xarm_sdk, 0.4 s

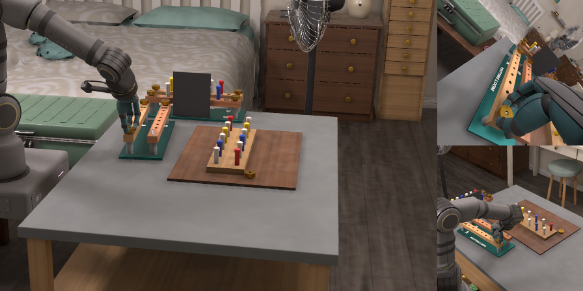R 370 87 78, 0 1 -100, 12 99 1, 18, tips 13 25 104, 18 54 105, 3 55 105. Base. Camera 834 -1588 662, -13 93 -34, 99 15 2
arm.set_servo_cartesian([370.3, 87.2, 78.4, 179.7, 0.0, 172.8])
arm.set_gripper_position(186)
arm.move_thumb(12.9, 24.6, 103.8)
arm.move_index(17.8, 54.3, 105.1)
arm.move_middle(3.3, 55.5, 105.2)
base.move(0.0, 0.0, 0.0)

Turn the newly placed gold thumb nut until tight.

arm.set_servo_cartesian([371.5, 87.4, 79.2, 179.8, -0.3, 132.0])
arm.set_gripper_position(26)
arm.move_thumb(13.6, 37.3, 100.1)
arm.move_index(16.8, 42.5, 101.3)
arm.move_middle(3.4, 48.6, 103.3)
